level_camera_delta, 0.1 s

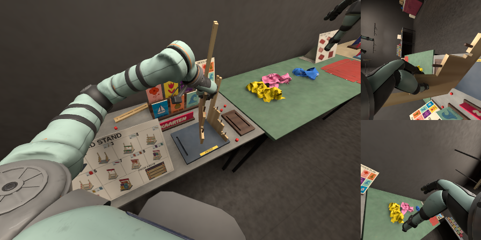R 402 92 395, 15 87 47, 26 -49 83, 81, tips 13 -10 103, 18 89 104, 3 90 105. L 87 288 368, 2 87 50, -100 0 4, 5, tips 12 -31 105, 20 -48 106, 5 -48 105. Base. Head 17 46. Camera 659, -1 75 66, 100 1 0

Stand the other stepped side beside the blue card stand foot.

R500500499500500500500t500500500i500500500m500500500 L500499499500500500495t500489497i499505498m500505498 B490521489 E499499
